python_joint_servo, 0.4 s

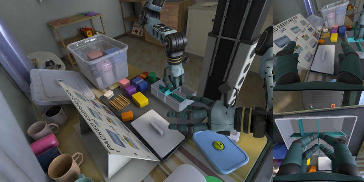R joints 15 27 -70 110 23 -89 -18, 264 -51 72, 1 1 -100, 3 100 1, 0, tips 19 -7 130, 19 7 130, -19 8 130, -19 -5 131. L joints -2 -8 25 90 -113 94 157, 431 132 177, 31 -91 -28, -93 -24 -28, 112, tips 19 66 131, 19 -66 131, -19 -66 131, -19 66 131. Torso joints 759. Base. Camera 688 308 513, -40 -66 -63, -79 60 -12
right.servo_j([0.268, 0.465, -1.217, 1.917, 0.402, -1.557, -0.318])
right.gripper.move(0.000)
right.move_thumb(0.019, -0.007, 0.130)
right.move_index(0.019, 0.007, 0.130)
right.move_middle(-0.019, 0.008, 0.130)
right.move_ring(-0.019, -0.005, 0.131)
left.servo_j([-0.032, -0.145, 0.436, 1.579, -1.976, 1.646, 2.741])
left.gripper.move(0.112)
left.move_thumb(0.019, 0.066, 0.131)
left.move_index(0.019, -0.066, 0.131)
left.move_middle(-0.019, -0.066, 0.131)
left.move_ring(-0.019, 0.066, 0.131)
torso.move(0.759)
base.move(0.000, 0.000, 0.000)

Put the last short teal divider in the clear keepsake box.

right.servo_j([0.261, 0.456, -1.226, 1.863, 0.391, -1.511, -0.327])
right.move_thumb(0.019, 0.003, 0.125)
right.move_index(0.019, -0.011, 0.121)
right.move_middle(-0.019, -0.011, 0.121)
right.move_ring(-0.019, 0.012, 0.122)
left.servo_j([-0.031, -0.145, 0.436, 1.580, -1.976, 1.647, 2.743])
